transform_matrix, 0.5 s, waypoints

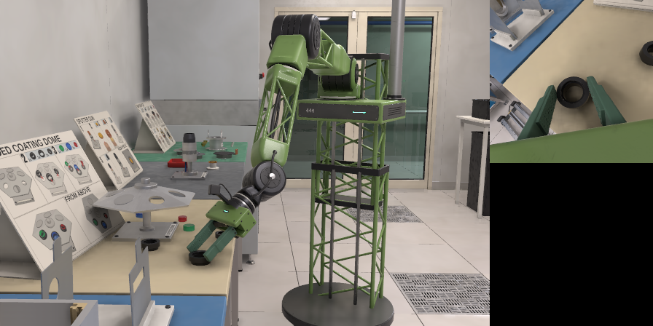R 1196 149 21, 78 -24 -57, -29 -96 0, 54. Base. Camera 2095 844 417, -83 -53 -16, -54 84 0
matrix: 0.550 -0.288 0.784 1.196 -0.165 -0.958 -0.236 0.149 0.819 0.000 -0.574 0.021; gripper: 0.054
base: 0.000 0.000 0.000

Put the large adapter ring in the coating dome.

matrix: 0.575 -0.307 0.759 1.173 -0.140 -0.950 -0.278 0.124 0.806 0.054 -0.589 0.074; gripper: 0.045
